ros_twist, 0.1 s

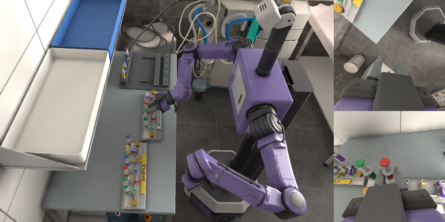R 561 8 108, 85 16 -50, 19 -98 0, 27. L 357 441 162, 0 0 -100, -86 -52 0, 38. Camera 496 864 1159, -3 -63 -78, -100 0 4

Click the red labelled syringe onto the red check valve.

right_twist: {linear: {x: 0.003, y: 0.000, z: 0.006}, angular: {x: 0.00, y: 0.00, z: 0.00}}
right_gripper: {position: 0.027}
left_twist: {linear: {x: 0.000, y: 0.000, z: 0.000}, angular: {x: 0.00, y: 0.00, z: 0.00}}
left_gripper: {position: 0.038}
